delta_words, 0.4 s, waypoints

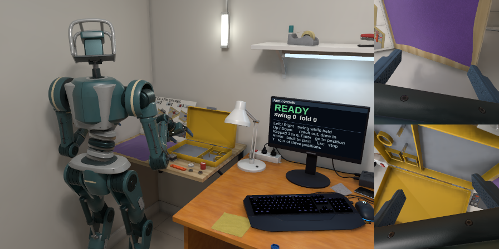R -36 673 1829, 53 70 49, -85 44 29, 110. L -493 668 1975, 29 82 49, -65 54 -53, 110. Base. Camera 813, -1 31 95, 100 2 0

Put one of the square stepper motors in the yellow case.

R up 1 near 1 tipaway 0 L up 1 near 1 tipaway 0 B541509515
